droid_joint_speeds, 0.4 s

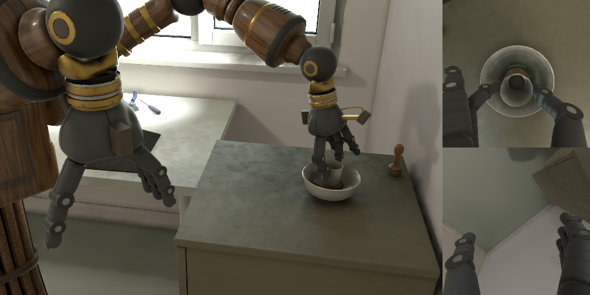R joints 113 -21 4 9 -115 -67, 667 16 256, 0 0 -100, 0 100 0, 126, tips 0 -75 145, 23 74 147, 0 74 147, -23 74 147. L joints -34 135 75 -41 53 -90, 605 593 72, 23 6 -97, 20 -98 -2, 40, tips 0 30 144, 23 -89 140, 0 -27 146, -23 -89 140. Torso joints 637. Camera 1117 -206 598, -66 60 -46, 67 74 0

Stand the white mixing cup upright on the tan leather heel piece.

[-0.05, 0.01, 0.09, -0.02, -0.04, 0.01, 0.00, 0.000, 0.000, 0.000, 0.000, 0.000, 0.000, 0.000, 0.000, 0.000, 0.000, 0.000, 0.000, -0.02, 0.02, -0.01, 0.02, -0.01, -0.01, 0.68, 0.000, 0.011, 0.002, 0.000, 0.009, 0.010, 0.000, -0.016, 0.003, 0.000, 0.009, 0.010, 0.000]
